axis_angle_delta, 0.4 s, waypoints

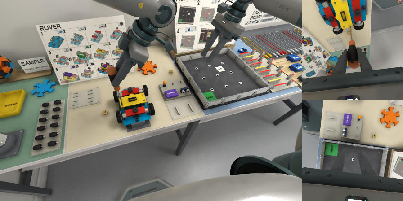R 592 -424 179, 0 30 -95, 100 0 0, 40. L 504 -2 235, 6 56 -83, -100 9 -2, 33. Base. Camera 127 -24 586, 57 -16 -80, -27 -96 0

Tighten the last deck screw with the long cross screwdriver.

right position: 0.0 0.0 0.0; rotation: -0.13 0.99 -0.05 0.1
left position: -0.1 0.0 -0.6; rotation: -0.15 -0.99 -0.02 0.4; gripper: 0.0
base: 0.0 0.0 0.0
